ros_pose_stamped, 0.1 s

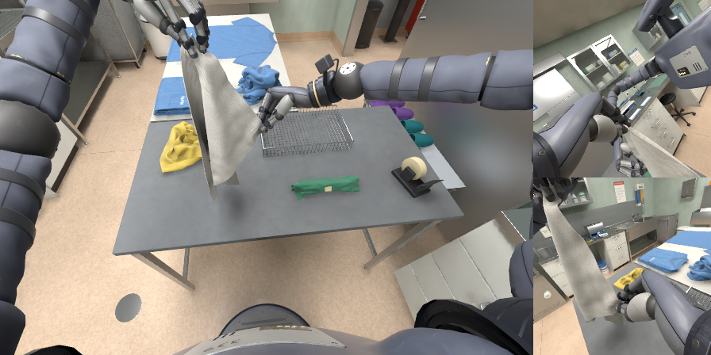R 547 -37 1156, -38 65 -65, 83 56 7, 0, tips 13 41 124, 22 51 126, 2 48 125, -13 47 121, -28 49 109. L 526 74 1352, -33 -49 -80, 47 65 -59, 0, tips 11 -44 124, 22 -49 125, 3 -52 126, -13 -47 122, -27 -49 110. Base. Head -6 54. Camera 123 -8 1531, 58 -6 -81, -10 -99 0
right_pose: {position: {x: 0.5472, y: -0.0365, z: 1.1565}, orientation: {x: -0.412, y: -0.811, z: -0.223, w: 0.351}}
right_gripper: {position: 0.0000}
right_thumb: {thumb_x: 0.0132, thumb_y: 0.0414, thumb_z: 0.1243}
right_index: {index_x: 0.0219, index_y: 0.0506, index_z: 0.1258}
right_middle: {middle_x: 0.0021, middle_y: 0.0477, middle_z: 0.1251}
right_ring: {ring_x: -0.0125, ring_y: 0.0466, ring_z: 0.1214}
right_little: {little_x: -0.0280, little_y: 0.0485, little_z: 0.1093}
left_pose: {position: {x: 0.5261, y: 0.0745, z: 1.3520}, orientation: {x: -0.287, y: -0.905, z: 0.300, w: 0.087}}
left_gripper: {position: 0.0000}
left_thumb: {thumb_x: 0.0113, thumb_y: -0.0443, thumb_z: 0.1240}
left_index: {index_x: 0.0223, index_y: -0.0487, index_z: 0.1252}
left_middle: {middle_x: 0.0031, middle_y: -0.0521, middle_z: 0.1261}
left_ring: {ring_x: -0.0126, ring_y: -0.0465, ring_z: 0.1218}
left_little: {little_x: -0.0273, little_y: -0.0490, little_z: 0.1096}
base: {forward: 0.0000, left: 0.0000, turn_left: 0.000}
head: {pan: -0.102, tilt: 0.948}

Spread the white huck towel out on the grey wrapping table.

right_pose: {position: {x: 0.5604, y: -0.0416, z: 1.1709}, orientation: {x: -0.450, y: -0.812, z: -0.230, w: 0.293}}
right_thumb: {thumb_x: 0.0188, thumb_y: 0.0733, thumb_z: 0.1079}
right_index: {index_x: 0.0186, index_y: 0.0308, index_z: 0.1160}
right_middle: {middle_x: 0.0049, middle_y: 0.0389, middle_z: 0.1200}
right_ring: {ring_x: -0.0125, ring_y: 0.0472, ring_z: 0.1214}
right_little: {little_x: -0.0278, little_y: 0.0493, little_z: 0.1093}
left_pose: {position: {x: 0.5404, y: 0.0903, z: 1.3533}, orientation: {x: -0.246, y: -0.915, z: 0.312, w: 0.072}}
left_gripper: {position: 0.0004}
left_thumb: {thumb_x: 0.0184, thumb_y: -0.0747, thumb_z: 0.1083}
left_index: {index_x: 0.0187, index_y: -0.0316, index_z: 0.1169}
left_middle: {middle_x: 0.0047, middle_y: -0.0412, middle_z: 0.1204}
left_ring: {ring_x: -0.0126, ring_y: -0.0472, ring_z: 0.1218}
left_little: {little_x: -0.0271, little_y: -0.0493, little_z: 0.1096}
base: {forward: 0.0001, left: 0.0000, turn_left: 0.000}
head: {pan: -0.105, tilt: 0.947}
